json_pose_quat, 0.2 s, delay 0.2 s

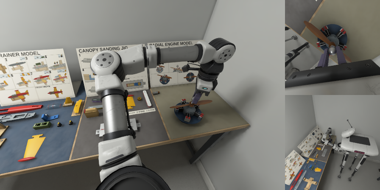R 552 -331 140, 1 1 -100, 83 -55 0, 24. Base. Head -11 43. Camera 251 -17 497, 72 -15 -68, -20 -98 0
{"arm": {"position": [0.552, -0.331, 0.140], "rotation": [0.003, -0.880, -0.474, -0.006], "gripper": 0.024}, "base": [0.000, 0.000, 0.000], "head": [-0.200, 0.749]}

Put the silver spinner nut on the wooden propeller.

{"arm": {"position": [0.555, -0.327, 0.134], "gripper": 0.000}}
